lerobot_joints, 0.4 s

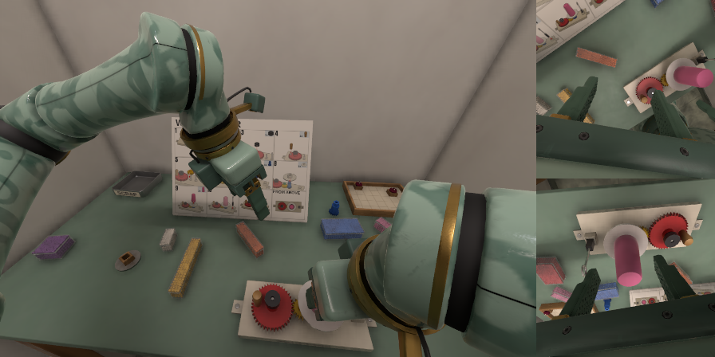R joints 104 16 -72 135 133 -132 140, 362 -21 158, 28 12 -95, -42 91 -1, 70. L joints 117 48 -71 129 140 -117 -87, 434 152 228, 25 -16 -95, -50 -87 1, 70. Torso joints 202. Base. Head 20 35. Camera 211 31 450, 76 28 -58, 35 -94 0
{"right_j1.pos": 104.2, "right_j2.pos": 16.0, "right_j3.pos": -71.6, "right_j4.pos": 134.9, "right_j5.pos": 132.8, "right_j6.pos": -132.3, "right_j7.pos": 139.5, "right_grip.pos": 64, "left_j1.pos": 116.7, "left_j2.pos": 48.1, "left_j3.pos": -70.7, "left_j4.pos": 128.8, "left_j5.pos": 139.9, "left_j6.pos": -117.2, "left_j7.pos": -87.4, "left_grip.pos": 64, "t1.pos": 201.6, "forward.pos": 0.0, "left.pos": 0.0, "turn_left.pos": 0.0, "pan.pos": 20.5, "tilt.pos": 35.4}

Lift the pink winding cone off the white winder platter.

{"right_j1.pos": 99.2, "right_j2.pos": 15.7, "right_j3.pos": -72.8, "right_j4.pos": 132.1, "right_j5.pos": 127.2, "right_j6.pos": -133.3, "right_j7.pos": 136.0, "right_grip.pos": 64, "left_j1.pos": 116.7, "left_j2.pos": 48.1, "left_j3.pos": -70.7, "left_j4.pos": 128.8, "left_j5.pos": 139.9, "left_j6.pos": -117.2, "left_j7.pos": -87.4, "left_grip.pos": 64, "t1.pos": 201.6, "forward.pos": 0.1, "left.pos": 0.1, "turn_left.pos": 0.0, "pan.pos": 20.3, "tilt.pos": 35.5}
